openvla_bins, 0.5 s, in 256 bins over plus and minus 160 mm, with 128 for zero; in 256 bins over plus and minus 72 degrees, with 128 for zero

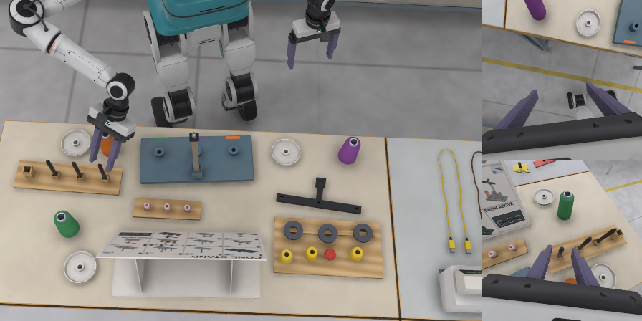R -403 5 1694, -33 78 54, -85 -49 19, 46. L 212 -311 1789, -1 49 87, -95 26 -16, 116. Base. Camera 1677, 4 -42 -91

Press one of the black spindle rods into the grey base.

118 151 144 128 128 128 92 128 128 128 128 128 128 231 128 128 128
